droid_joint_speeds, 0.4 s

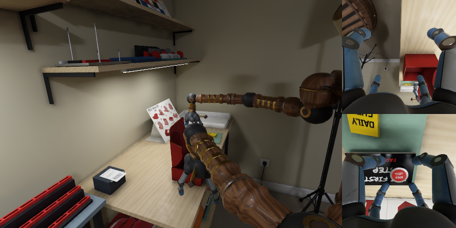R joints 71 86 -88 64 85 -90 -38, 674 -740 847, 0 0 -100, 86 52 0, 99, tips 0 -60 178, 58 0 178, 0 58 178, -58 0 178. L joints 34 86 -85 104 100 -78 -83, 628 -22 917, -11 -36 -93, 87 42 -26, 184, tips 0 102 179, 102 0 179, 0 -101 179, -102 0 179. Torso joints 192. Base. Camera 664 695 1439, 12 -95 -29, -99 -11 -4

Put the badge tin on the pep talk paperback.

[0.02, 0.05, 0.05, 0.04, 0.02, -0.06, 0.02, 0.41, 0.000, 0.014, 0.002, -0.005, 0.000, 0.002, 0.000, -0.008, 0.003, -0.012, 0.000, 0.000, 0.00, 0.00, 0.00, 0.00, 0.00, 0.00, 0.00, 0.06, 0.000, 0.000, 0.000, 0.000, 0.000, 0.000, 0.000, 0.000, 0.000, 0.000, 0.000, 0.000, 0.000, 0.000, 0.000, 0.000]
